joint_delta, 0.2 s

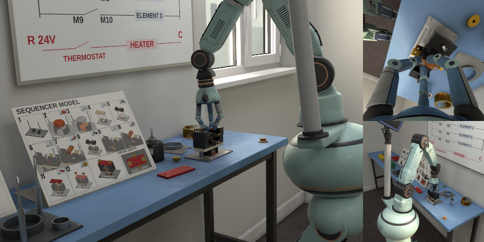R joints -17 16 125 -1 38 18, 330 112 111, -11 0 -99, 99 -1 -11, 13, tips 0 -13 145, 13 7 145, -13 8 145. Torso joints 279. Base. Camera -562 1434 445, 60 -77 -19, -79 -61 -4

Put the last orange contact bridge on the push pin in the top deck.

R501500500503499496487t500512494i481492489m520492489 B500500500
